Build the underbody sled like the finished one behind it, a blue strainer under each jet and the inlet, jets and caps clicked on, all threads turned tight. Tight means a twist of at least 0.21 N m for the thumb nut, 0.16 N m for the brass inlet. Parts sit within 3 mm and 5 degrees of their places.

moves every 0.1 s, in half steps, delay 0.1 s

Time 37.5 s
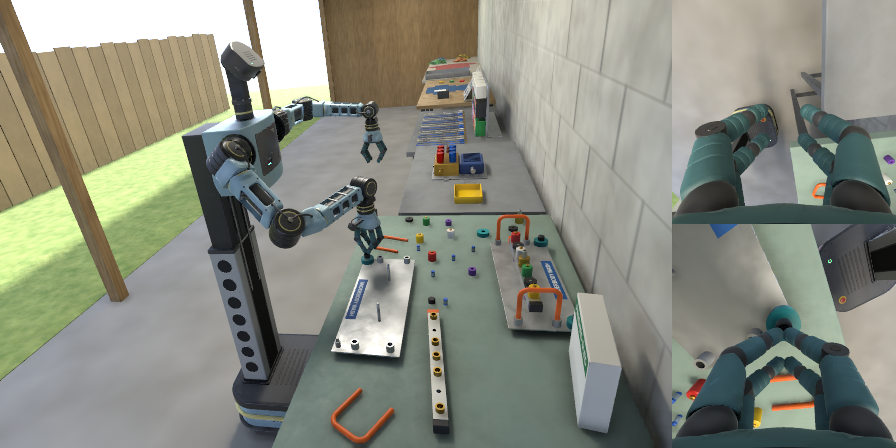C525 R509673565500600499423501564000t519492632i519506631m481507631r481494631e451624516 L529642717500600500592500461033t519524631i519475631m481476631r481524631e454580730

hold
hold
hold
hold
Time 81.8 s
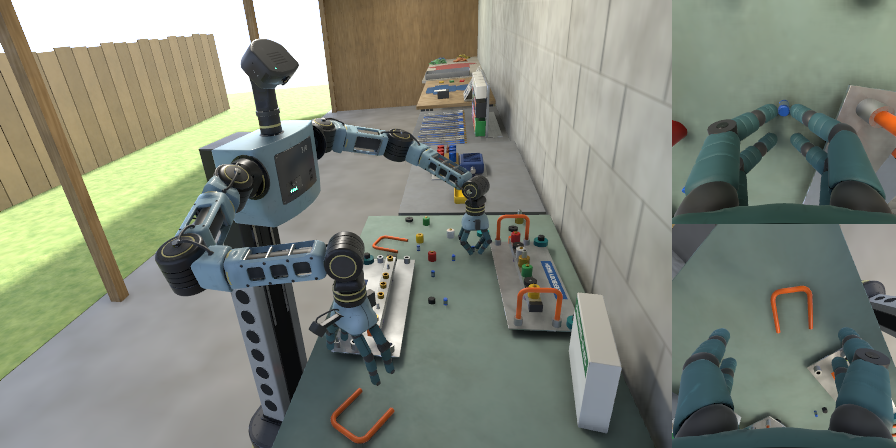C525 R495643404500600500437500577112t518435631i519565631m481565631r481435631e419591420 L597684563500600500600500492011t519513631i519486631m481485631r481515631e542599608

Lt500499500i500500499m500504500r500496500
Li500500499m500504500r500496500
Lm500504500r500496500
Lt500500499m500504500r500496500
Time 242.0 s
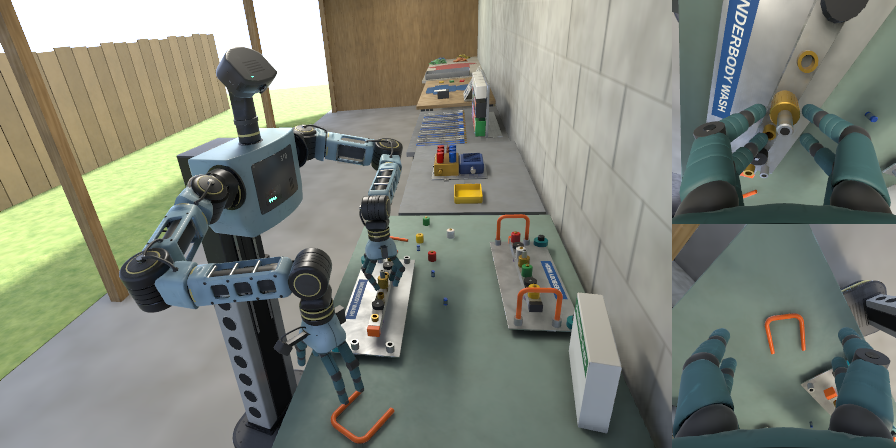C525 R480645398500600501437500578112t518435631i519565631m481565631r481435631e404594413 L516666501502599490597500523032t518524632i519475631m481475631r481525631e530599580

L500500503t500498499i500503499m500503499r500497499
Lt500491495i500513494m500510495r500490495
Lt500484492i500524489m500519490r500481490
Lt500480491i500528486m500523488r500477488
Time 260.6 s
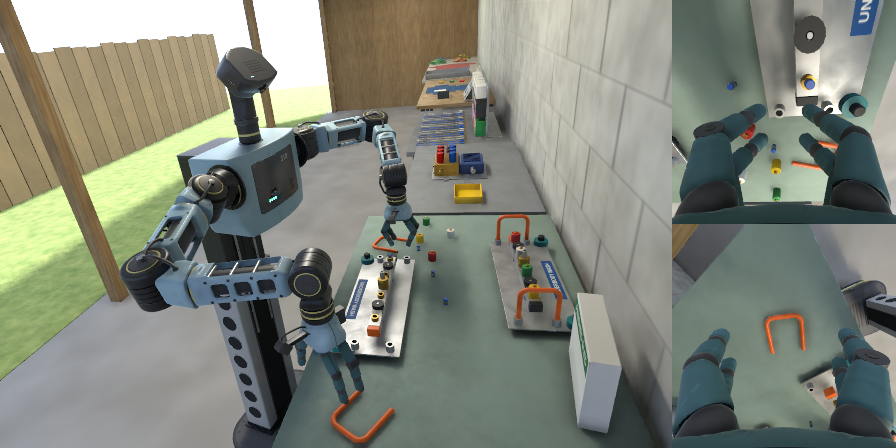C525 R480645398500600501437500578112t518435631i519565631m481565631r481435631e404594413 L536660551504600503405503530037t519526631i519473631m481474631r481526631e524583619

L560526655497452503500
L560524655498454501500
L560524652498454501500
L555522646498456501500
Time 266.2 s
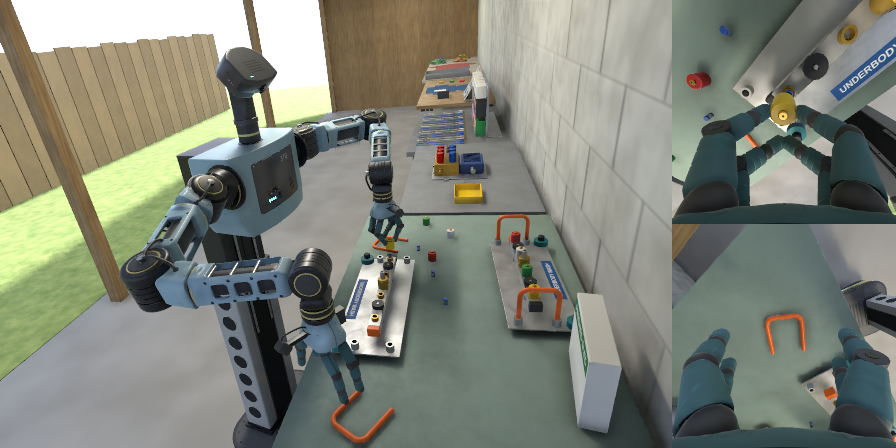C525 R480645398500600500437500578112t518435631i519565631m481565631r481435631e405594413 L522657546500600500413500450021t518518630i519481631m481495626r481505626e524582620

L498516501t501477490i499535480
Li499535480
L498504501i499535480
L498502501i499535480
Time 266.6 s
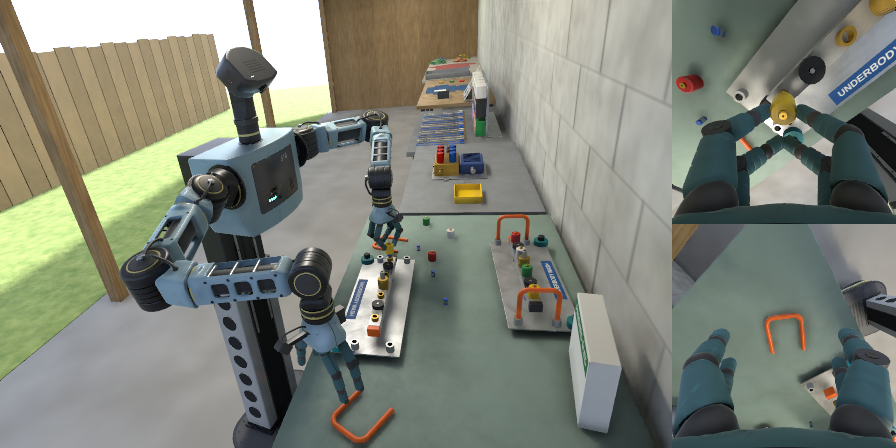C525 R480645398500600500437500578112t518435631i519565631m481565631r481435631e404594413 L522660545500600500414500450021t519518630i519481631m481495626r481505626e525583619

Li499535480
Li499535480
Li499535480
Li499535480
Li499535480
Li499535480
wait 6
L500500503
hold
hold
L498504504
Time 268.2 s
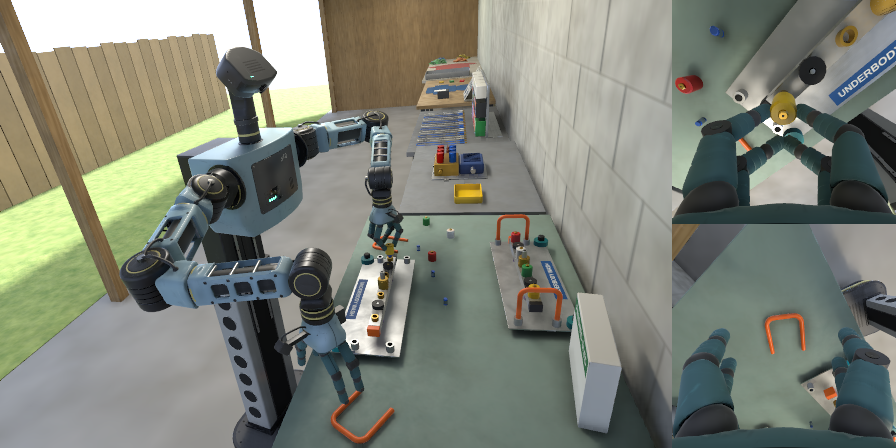C525 R480645398500600500437500578112t518435631i519565631m481565631r481435631e405594413 L522660545500600500413500450021t519518630i519481631m481495626r481505626e525584619

L498510504
L498514504
L498516501
L498516501
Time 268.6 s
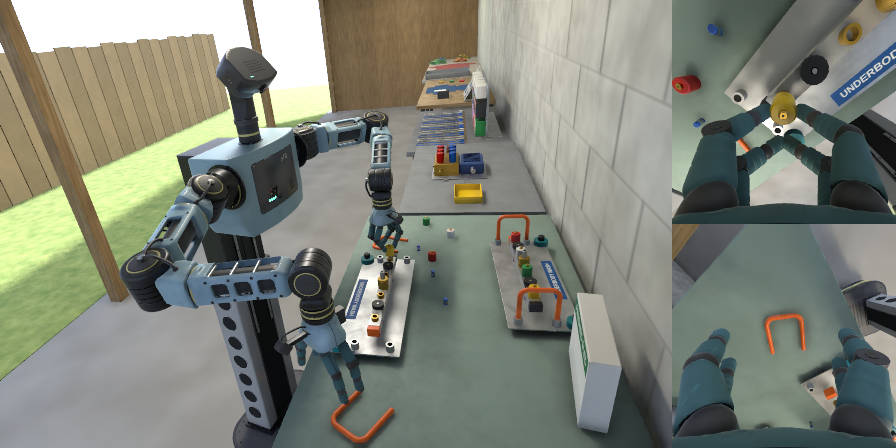C525 R480645398500600500437500578112t518435631i519565631m481565631r481435631e405594413 L522662546500600500413500450021t519518630i519481631m481495626r481505626e525584619

L498516501
L500514503
L500512503
hold
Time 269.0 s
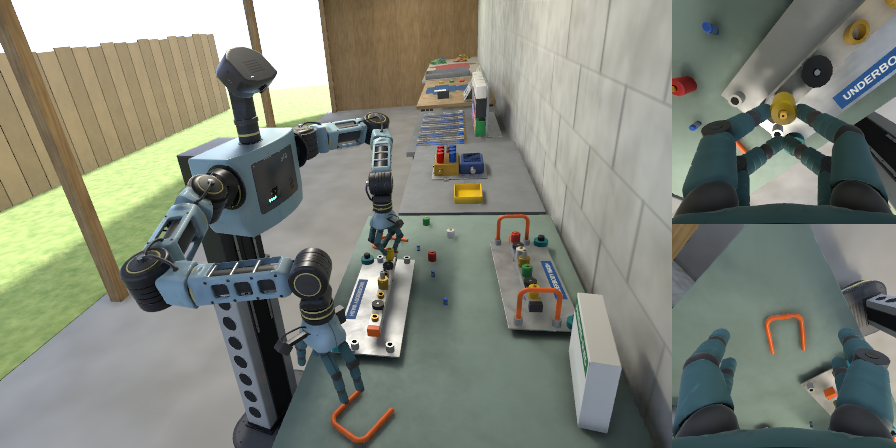C525 R480645398500600500437500578112t518435631i519565631m481565631r481435631e405594413 L522665546500600500413500450021t519518630i519481631m481495626r481505626e525585618

hold
L498500501
hold
Lt499478491i499536480
hold
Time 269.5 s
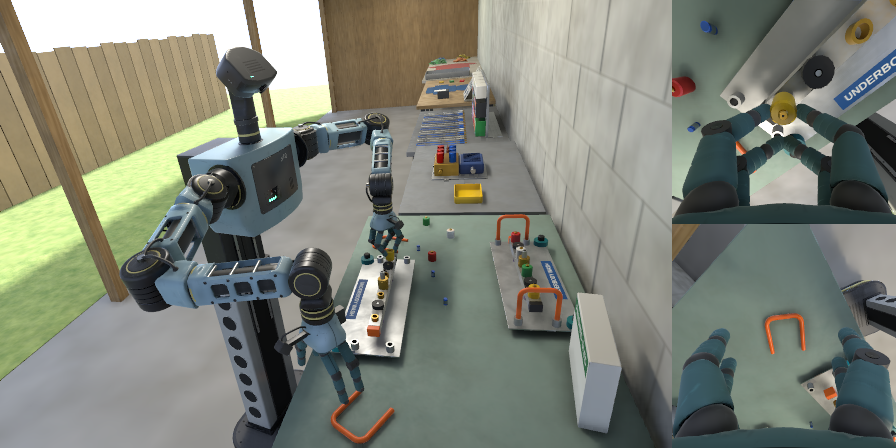C525 R480645398500600500437500578112t518435631i519565631m481565631r481435631e404594413 L522665545500600500413500450021t519518630i519481631m481495626r481505626e525586618

L498504501
L498508501t500483493i499528486m500514492r500486492
L498508501500498500500t500494498i500510497m500505498r500495498
Lt500501500i500499500m500499500r500501500
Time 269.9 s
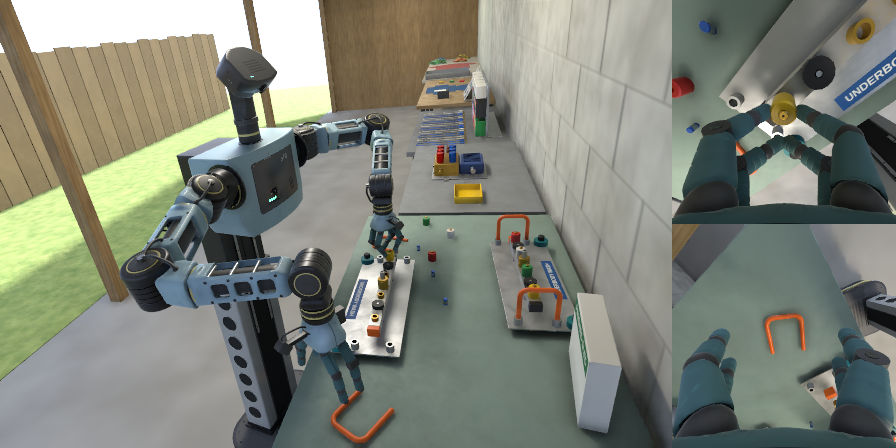C525 R480645398500600500437500578112t518435631i519565631m481565631r481435631e405594413 L522666545500600500413500450021t519518630i519481631m481495626r481505626e525586618

Lt500503500i500497500m500497500r500503500
L498498504t500504500i500496500m500496500r500504500
L498488504
L500476503i500499500m500494501r500505501
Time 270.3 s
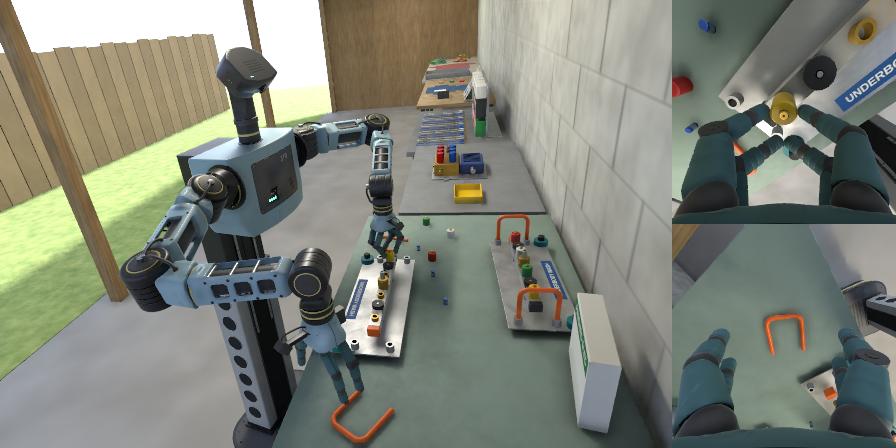C525 R480645398500600500437500578112t518435631i519565631m481565631r481435631e405594413 L522666546500600500414500449029t519522631i519477631m481491626r481509626e525586618

L500468503m500491503r500509503
L500472503t500496501i500505500m500496505r500504505
L500480503m500498504r500502504
Lt500496500i500505500r500499502
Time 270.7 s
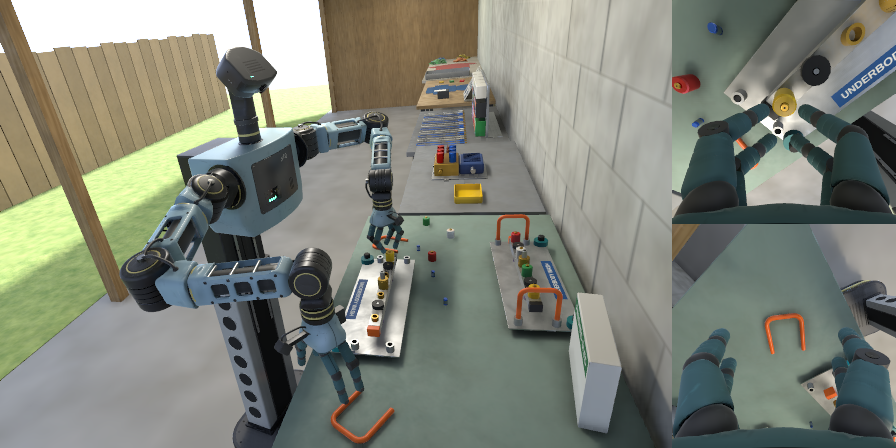C525 R480645398500600500437500578112t518435631i519565631m481565631r481435631e405594413 L522662546500600500414500449027t519521631i519478631m481484630r481515630e524585619

Lt500494500i500505500m500504500r500496500
Li500505500m500505500r500495500
L498500501t500495500i500505500m500505500r500495500
L498502501t500495500i500505500m500505500r500495500
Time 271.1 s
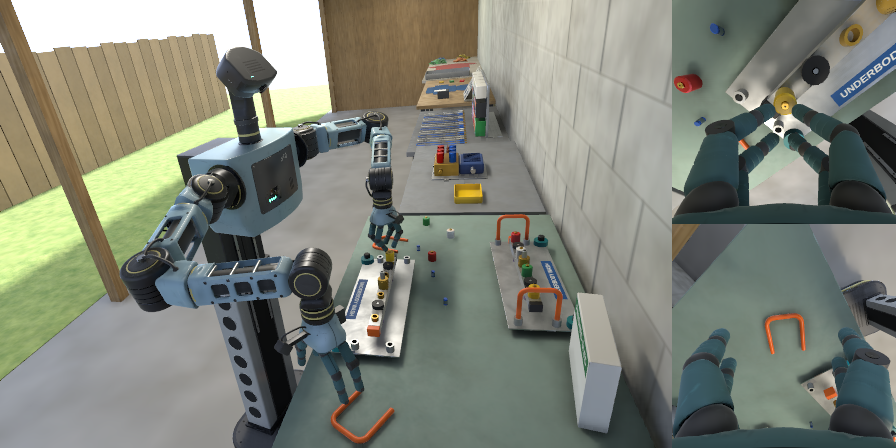C525 R480645398500600500437500578112t518435631i519565631m481565631r481435631e405594413 L522661546500600500414500449015t519515631i519484631m481488631r481512631e524584619

L498508501t500495500i500505500m500505500r500495500
L498514501t500495500i500505500m500505500r500495500
L498520501t500495500i500505500m500505500r500496500
L500524503t500495500i500505500
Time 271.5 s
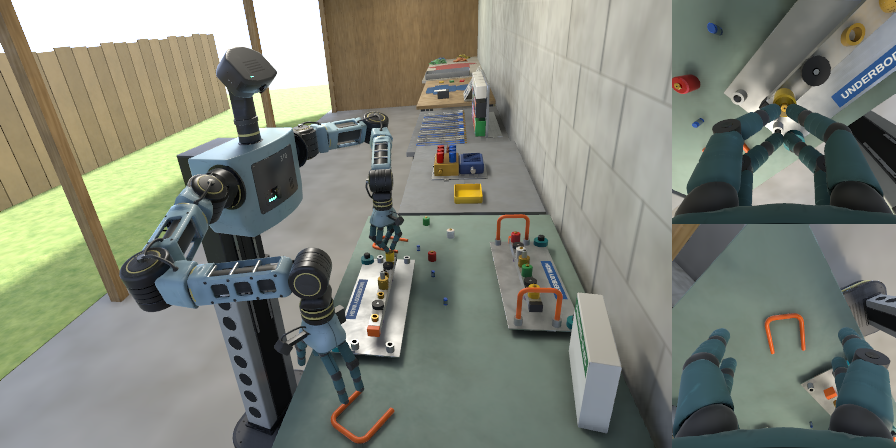C525 R480645398500600500437500578112t518435631i519565631m481565631r481435631e405594413 L522663546500600500414500449003t519509631i519490631m481493631r481507631e525585619

L500528503t500501500i500505500
L501532504t500496498i500507497m500509496r500491496
L501532504t500495498i500508497m500510495r500490495
hold
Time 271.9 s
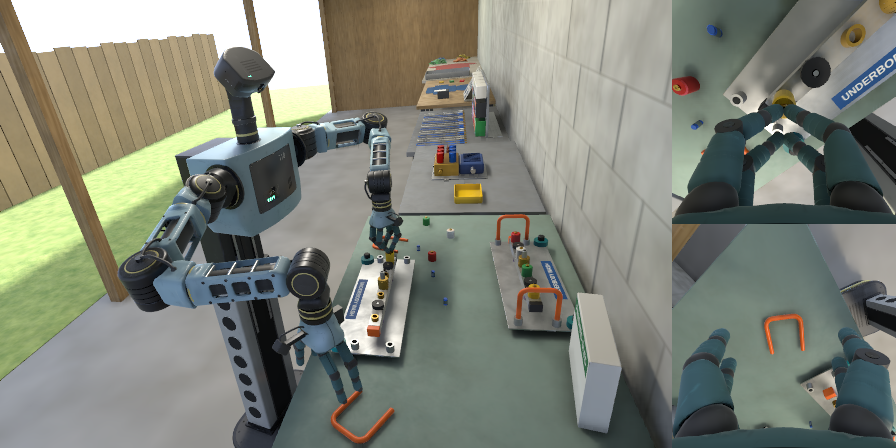C525 R479645398501600501437500577112t518435631i519565631m481565631r481435631e405594413 L522663545501600498414500449000t518507630i519492630m481494632r481506632e525585619

hold
L502514506
L502492506e503488495
L505452509504498502500
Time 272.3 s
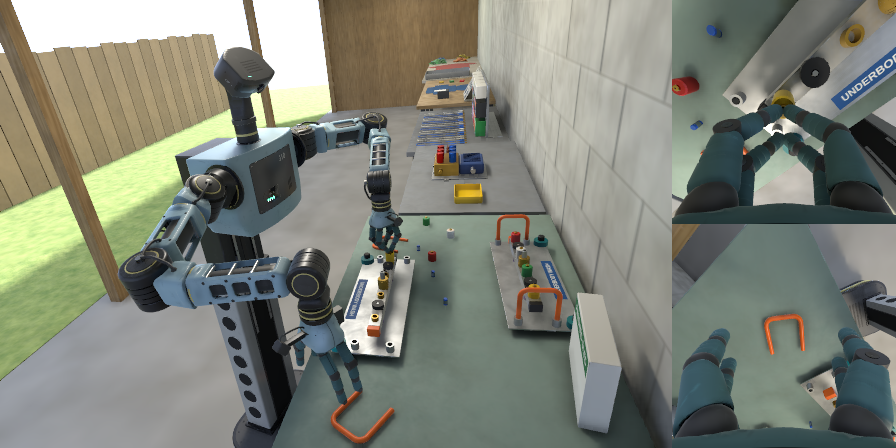C525 R479645398501600501437500578112t518435631i519565631m481565631r481435631e405594413 L522663545501600498414500449000t518507630i519492630m481494631r481506631e524585619

L511416517503488500500t500497499i500505498m500507497r500493497
L529424548501460502500t500501500i500499500m500500499r500500499
L551464582501428502500t500508501i500491501m500492500r500508500
L573518605501406502500t500512501i500487501m500487500r500513500
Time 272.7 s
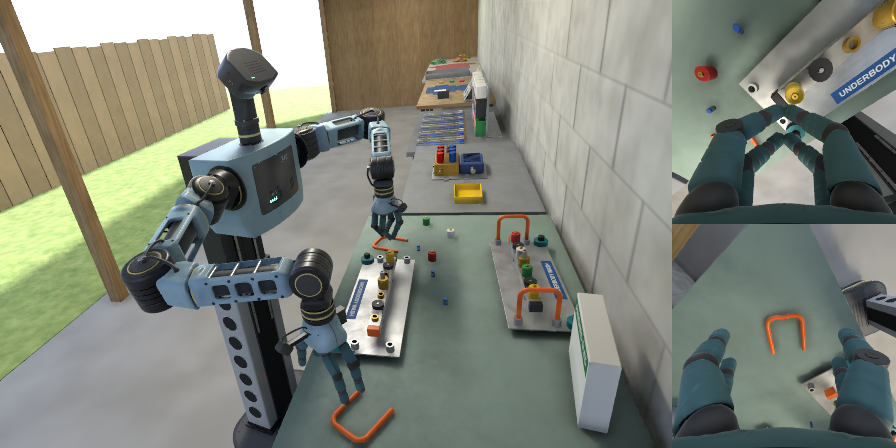C525 R480645398500600501437500578112t518435631i519565631m481565631r481435631e405594413 L525653550500600499421500438000t518507631i519492630m481493631r481507631e522581623

L582550614500400500500t500510500i500490500r500511500
L583568611500402500500t500506500
L576568606502406499500i500498500
L563562590502420499500
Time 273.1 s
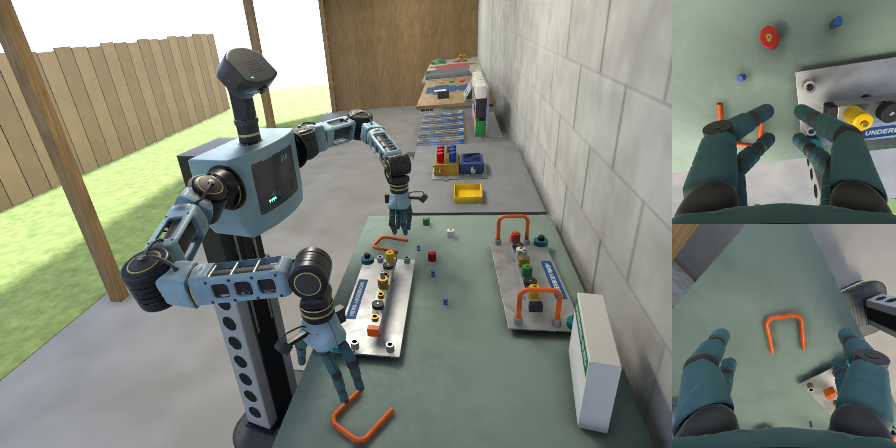C525 R480645398500600500437500578112t518435631i519565631m481565631r481435631e405594413 L539660568500600499468499405020t518518631i519482631m481482632r481518631e512584636

L549552573502436499500
L531542547502458499500
L516534526
L505524509
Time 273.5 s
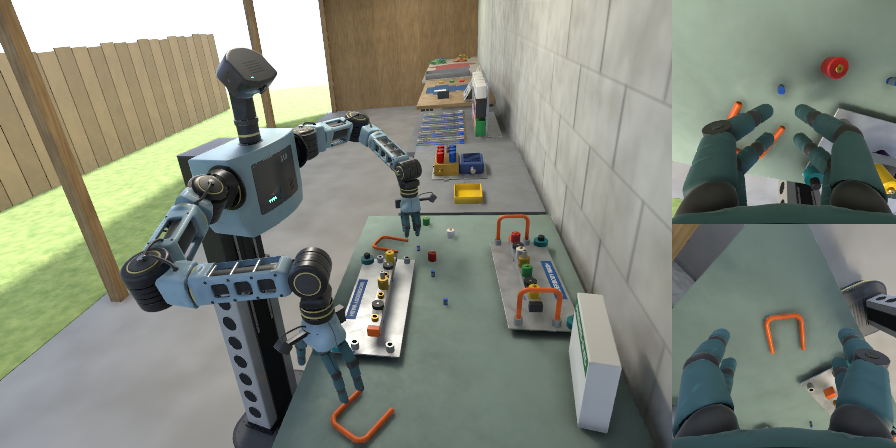C525 R480645398500600500437500578112t518435631i519565631m481565631r481435631e405594413 L547669579500600499503499400021t518519631i519481631m481481632r481519631e508586639

L501516502
L498510501
hold
hold
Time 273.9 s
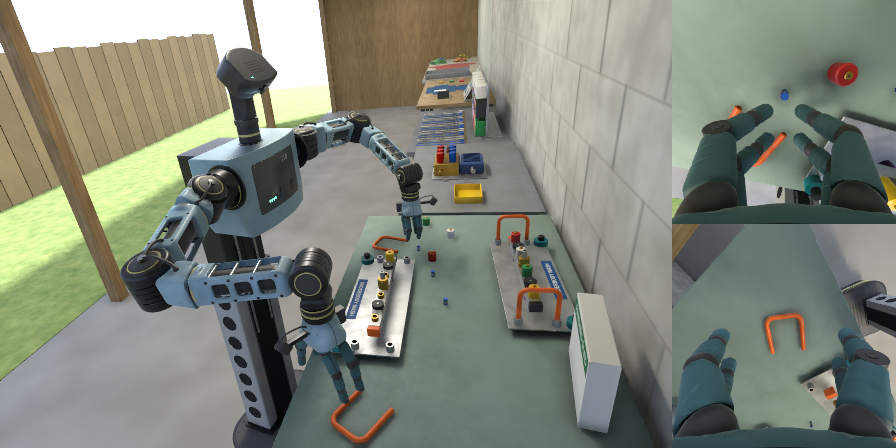C525 R480645398500600500437500578112t518435631i519565631m481565631r481435631e405594413 L548672580500600500505500400021t518519631i519481631m481481632r481519631e509586639

hold
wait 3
L498514501
L500530500e515498487
L500546500
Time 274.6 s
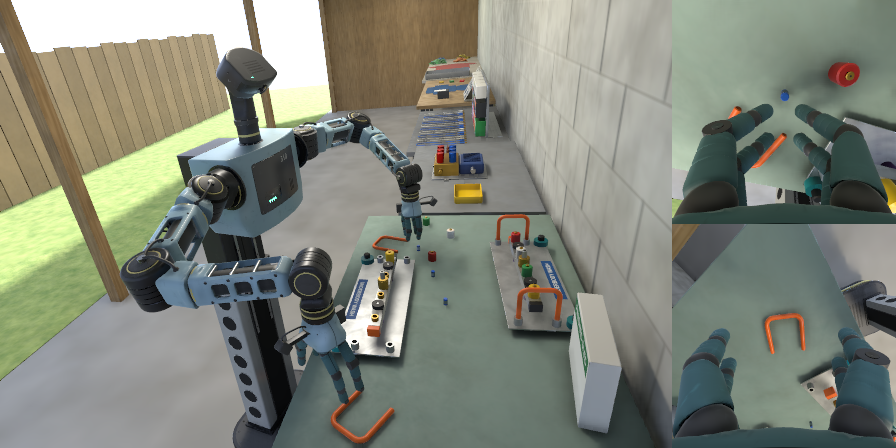C525 R480645398500600500437500578112t518435631i519565631m481565631r481435631e405594413 L548674580500600500505500400021t518519631i519481631m481481632r481519631e509587639

L500552500
L498548501
L497538503t500495500i500505500m500506500r500495500
L498520501
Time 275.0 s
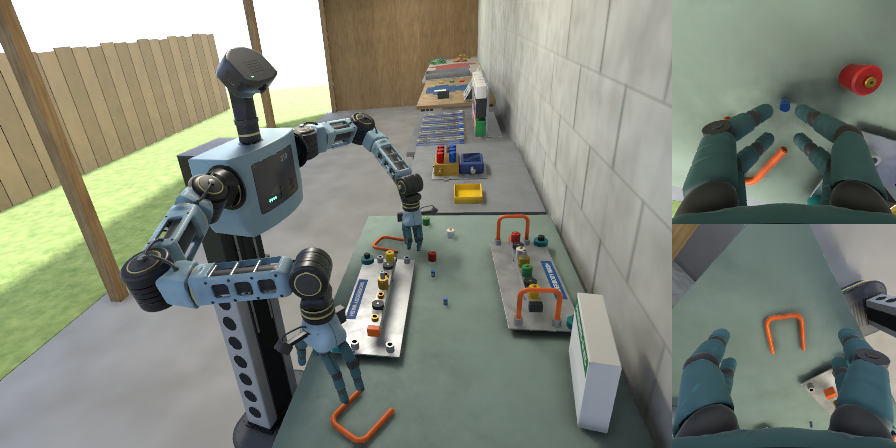C525 R480645398500600500437500578112t518435631i519565631m481565631r481435631e405594413 L548682580500600500505500400021t518519631i519481631m481481632r481519631e512587636

Lt500495500i500505500m500506500r500495500
Lt500495500i500505500m500506500r500494500
Lt500495500i500505500m500506500r500495500
Lt500499500i500501500m500506500r500495500
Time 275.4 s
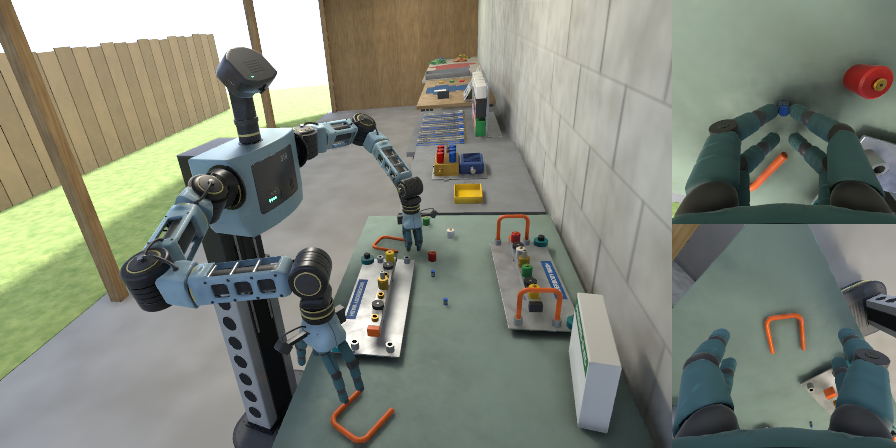C525 R480645398500600500437500578112t518435631i519565631m481565631r481435631e405594413 L548684580500600500505500400009t518512631i519487631m481489632r481512631e513588635

Lm500506500r500494500
Li500500499
Lt500495498i500506498m500504498r500496498
Lt500491496i500513495m500511494r500490494
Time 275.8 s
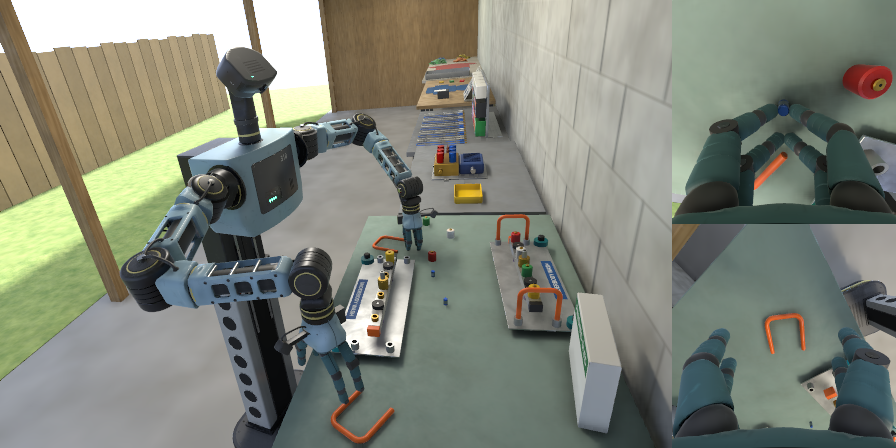C525 R480645398500600500437500578112t518435631i519565631m481565631r481435631e405594413 L548684580500600500505500400010t518512632i519486631m481494632r481508632e513588635

L498496501t500492497r500491495
L498484501
L498462501r500491496
L497426497t500492497i500512495m500510495
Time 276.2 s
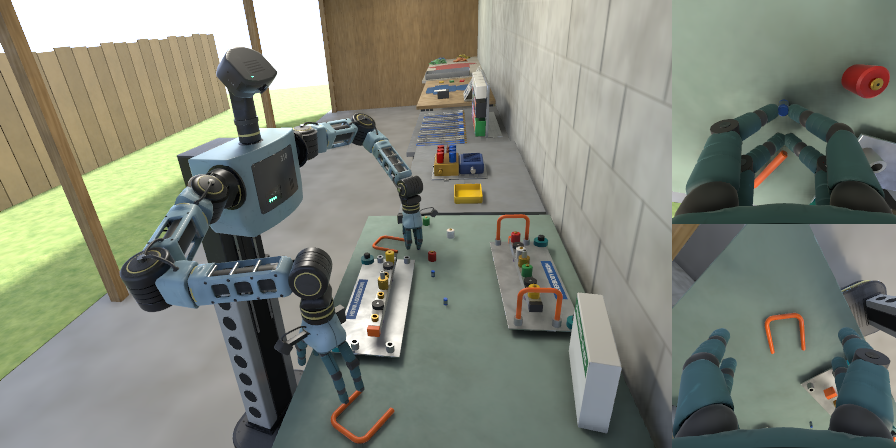C525 R480645398500600500437500578112t518435631i519565631m481565631r481435631e405594413 L548683580500600500505500400007t518511631i519488631m481495631r481507630e513588635

L491396486i500513495r500490495
L478390451t500491496i500515493m500512493r500488494
L460404414t500489495i500518492m500515492r500486492
L448436380t500488495i500520491m500517491r500484492
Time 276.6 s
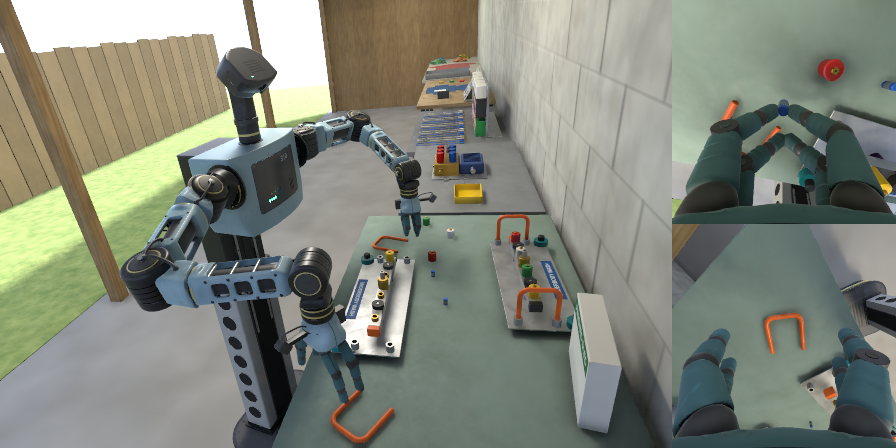C525 R480645398500600500437500578112t518435631i519565631m481565631r481435631e405594413 L546666575501600500505499400006t518510631i519488631m481495630r481507630e509585638

L441462362t500487494i500521489m500518489r500482490e574488419
L438478354t500486493i500523488m500520488r500480489e580488396
L435482351
L434484353
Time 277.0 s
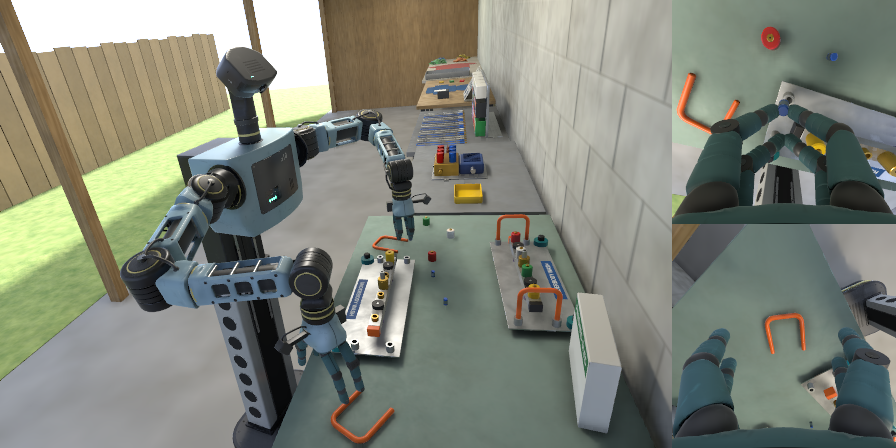C525 R480645398500600500437500578112t518435631i519565631m481565631r481435631e405594413 L537659552501600501505500400006t518510630i519488631m481496630r481506630e520583627

L434484353
L434484353
L435484351e531500345
L435484351e517498347
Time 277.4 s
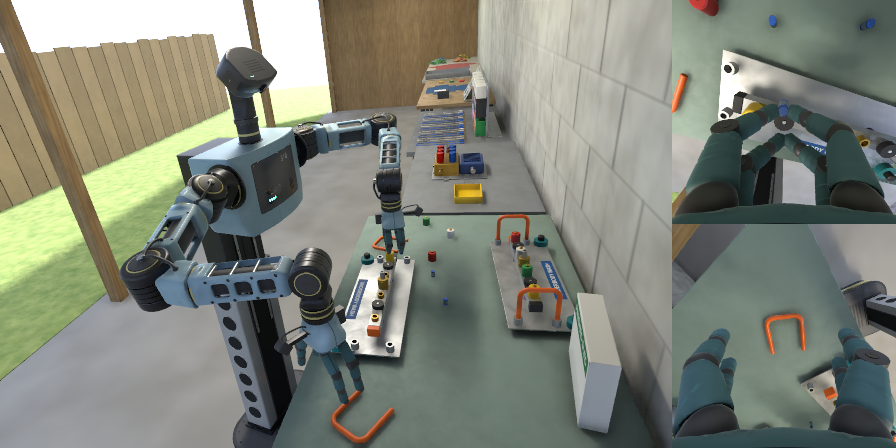C525 R480645398500600500437500578112t518435631i519565631m481565631r481435631e404594413 L526657526500600501505501400005t518510630i519488631m481496630r481506630e531583604

L435484351
L434484353
L434482353497502500500
L435484354
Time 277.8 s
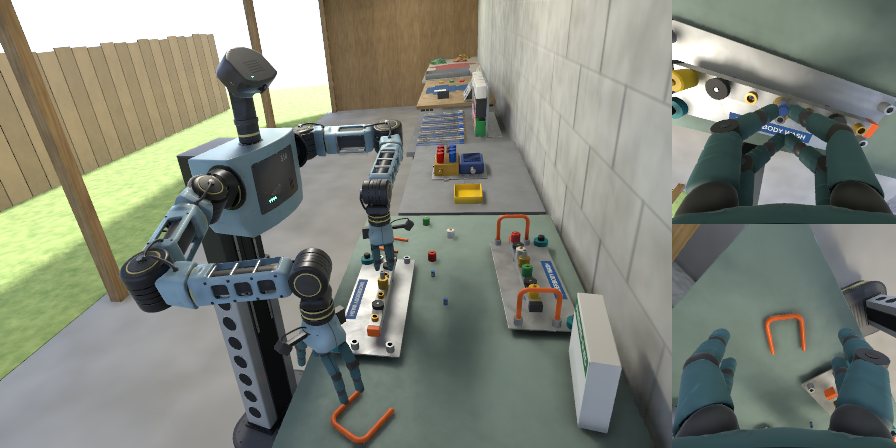C525 R480645398500600500437500578112t518435631i519565631m481565631r481435631e404594413 L515654501500600501505501400005t518510630i519488631m481496630r481506630e532583577

L438484357
L445494372
L454506393
L467530428
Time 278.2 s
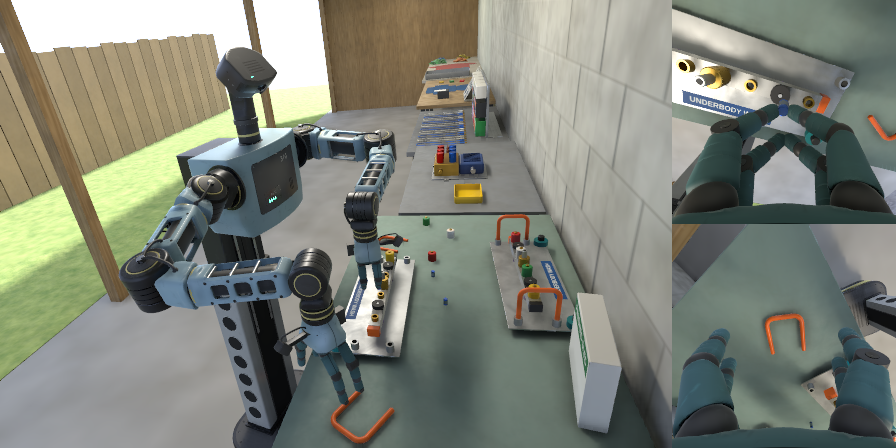C525 R480645398500600500437500578112t518435631i519565631m481565631r481435631e404594413 L504652477500600501504501400005t518510630i519488631m481496630r481506630e523584552

L480550460
L492552484
L499544496
L500528500
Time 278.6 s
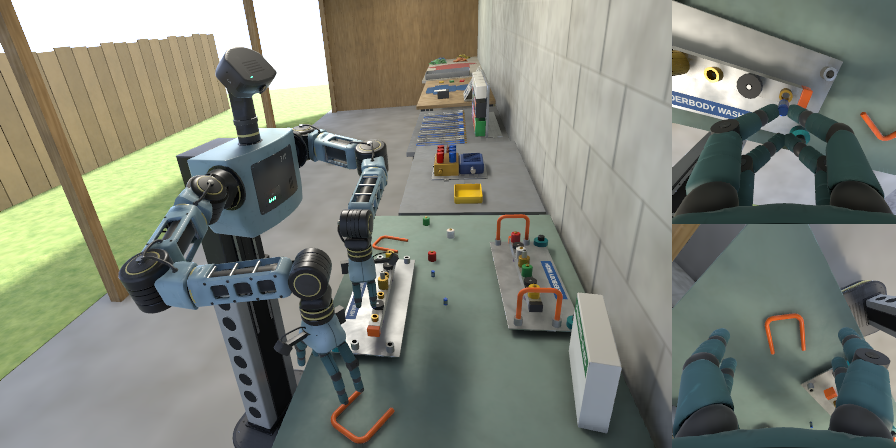C525 R480645398500600500437500578112t518435631i519565631m481565631r481435631e405594413 L501659469500600500504500400005t518510630i519488631m481496630r481506630e516589543

L498518501
L498508501
L500504503
hold
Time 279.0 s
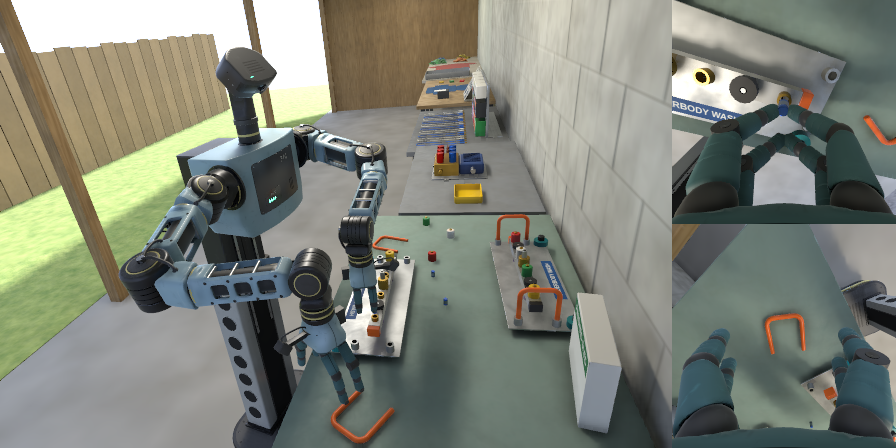C525 R480645398500600501437500578112t518435631i519565631m481565631r481435631e404594413 L501663468500600500504500400005t518510630i519488631m481496630r481506630e515591542

hold
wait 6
L497504503
L496510501
L496514501
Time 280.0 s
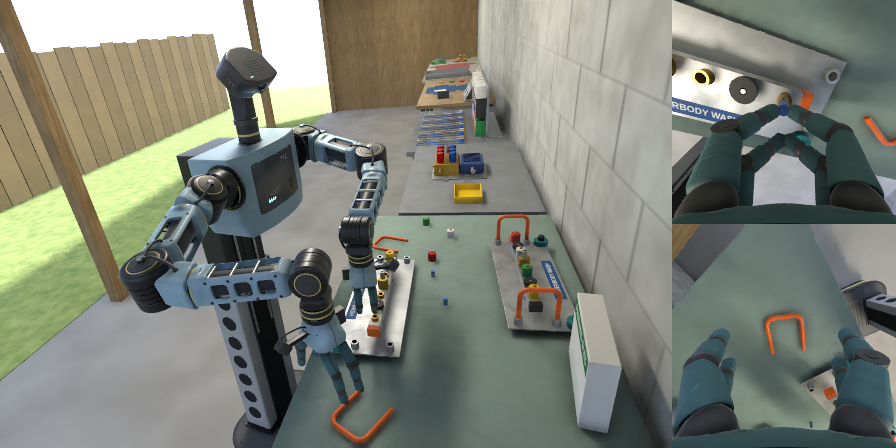C525 R480645398500600501437500578112t518435631i519565631m481565631r481435631e404594413 L501663469500600500504500400005t518510630i519488631m481496630r481506630e515591542

L498516501
L500514503
L500512503
hold
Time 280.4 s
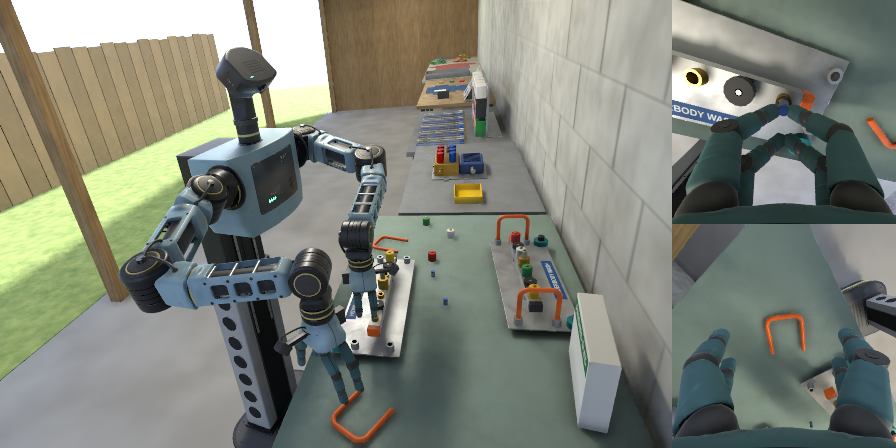C525 R480645398500600501437500578112t518435631i519565631m481565631r481435631e404594413 L501666468500600500504500400005t518510630i519488631m481496630r481506630e515592542

hold
hold
L498504504
L498508504t500490496i500518491m500515492r500485492
L500508503t500497499i500506498m500505498r500495498
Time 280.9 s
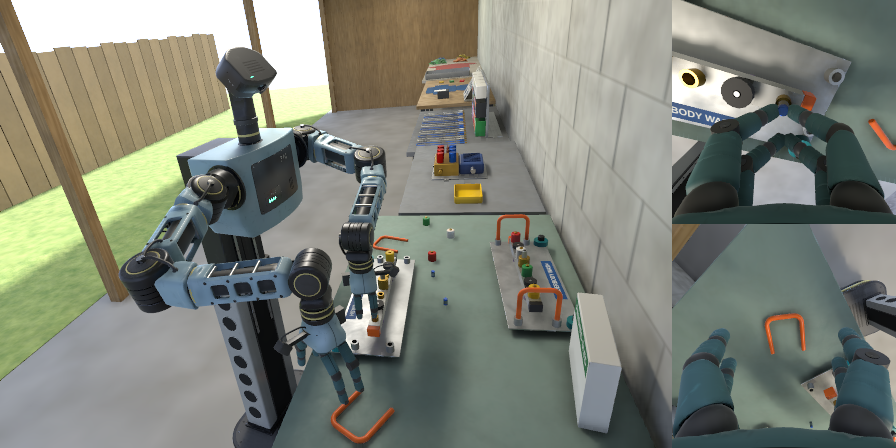C525 R480645398500600501437500578112t518435631i519565631m481565631r481435631e404594413 L500667468500600500504500400005t518510630i519488631m481496630r481506630e514593542

Lt500501500i500499500m500499500r500501500
Lt500503500i500497500m500497500r500503500
Lt500504500i500495500m500495500r500505500
Lt500507500i500494500m500490500r500508500
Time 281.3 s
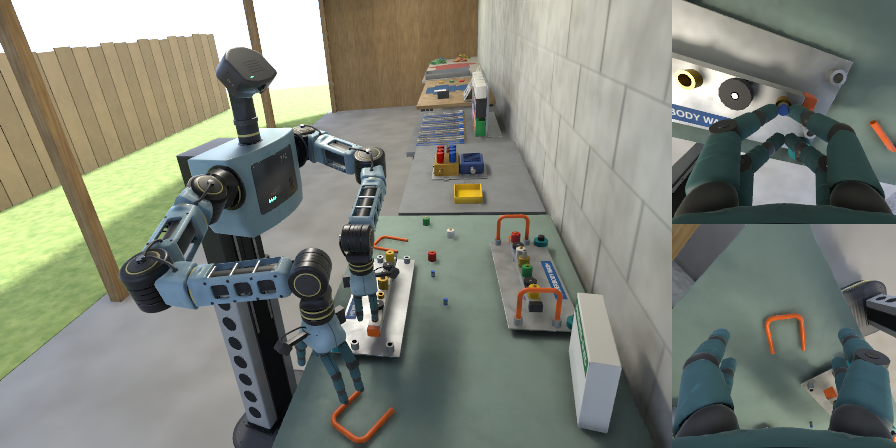C525 R480645398500600501437500578112t518435631i519565631m481565631r481435631e404594413 L501668468500600500504500400010t518512631i519486631m481493631r481508630e514594542

L498496504t500504500m500491500
L498480504i500499500m500493500r500505500
L501460507t500505500i500496500m500491500r500508500
L509428521500498500500t500509501i500493500m500489501r500511501
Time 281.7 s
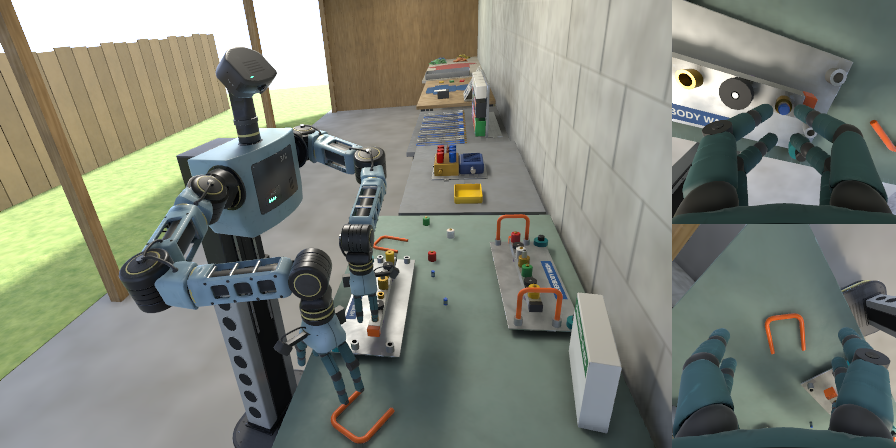C525 R480645398500600501437500578112t518435631i519565631m481565631r481435631e404594413 L500667468500600500504500400020t518518631i519481631m481484631r481516630e514593542

L523408544500496500500t500508500i500493500m500491500
L547422583500490500500
L569458616501486502500
L583490639501484502500m500499500
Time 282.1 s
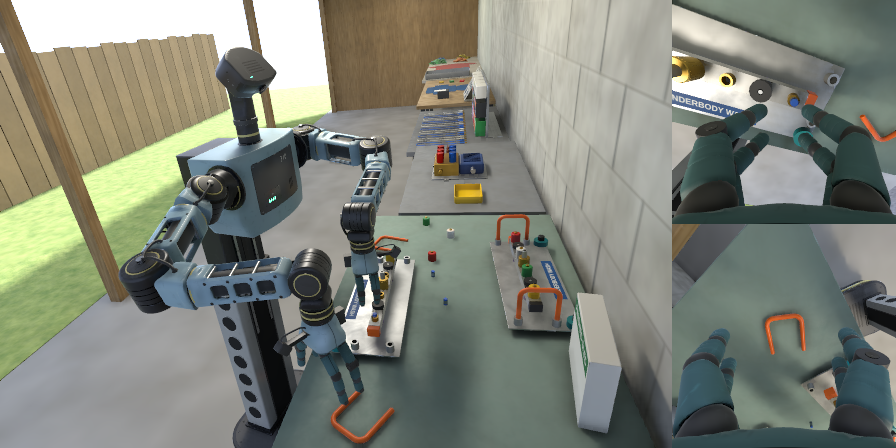C525 R480645398500600501437500578112t518435631i519565631m481565631r481435631e404594413 L504654474501600499506499400035t518526631i519474631m481474631r481525631e521586549

L586508647501484502500
L586514649501484502500
L585516648503484500500
L585516648503484500500e510494639
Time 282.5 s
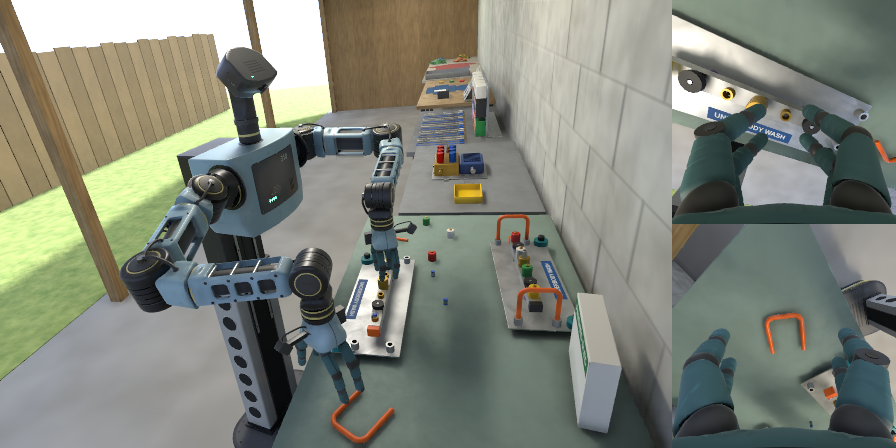C525 R480645398500600501437500577112t518435631i519565631m481565631r481435631e404594413 L519654498500600499516499401037t518527631i519474631m481474631r481526631e531584573

L586516647503484500500e498492636
L587516648503484500500
L586516649501484502500
L587516651502482499500
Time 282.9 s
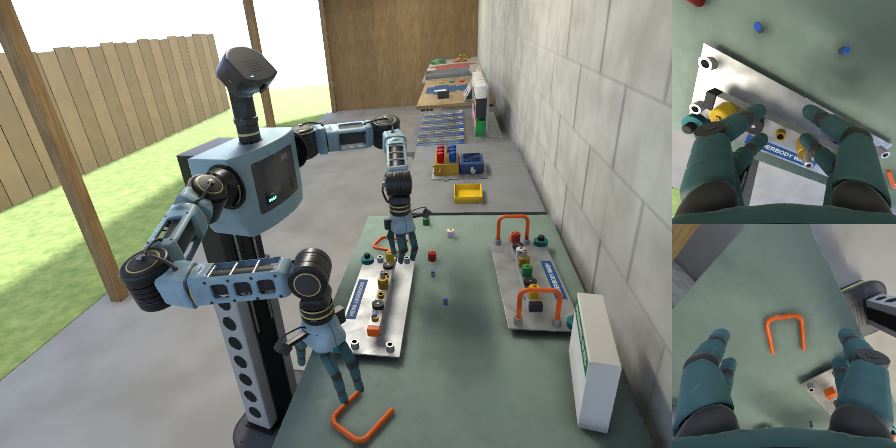C525 R480645398500600501437500578112t518435631i519565631m481565631r481435631e404593413 L534657522500600499525499403037t518527631i519474631m481473631r481526631e532583597

L585518648502482499500
L580520639502484499500
L571524622503486500500
L553538591
